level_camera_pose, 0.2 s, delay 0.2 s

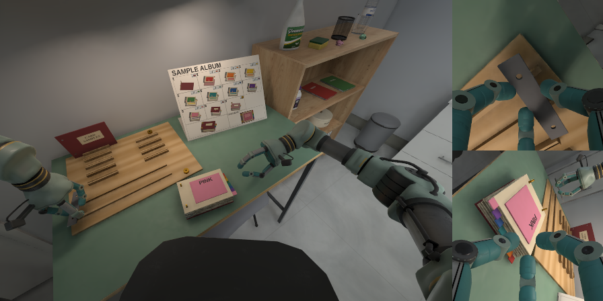R 57 473 366, -88 33 -35, -48 -52 71, 21, tips 0 -18 146, 16 10 147, -16 9 147. L -453 511 238, 0 100 0, -92 0 -40, 29, tips 0 24 147, 18 -12 145, -18 -12 146. Base. Camera 559, 0 73 69, 100 0 0
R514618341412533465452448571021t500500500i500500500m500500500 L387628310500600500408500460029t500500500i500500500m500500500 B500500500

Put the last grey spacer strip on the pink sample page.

R516617342412533465452448571021 L400620312500600500405500531014t500493497i498504499m504504498
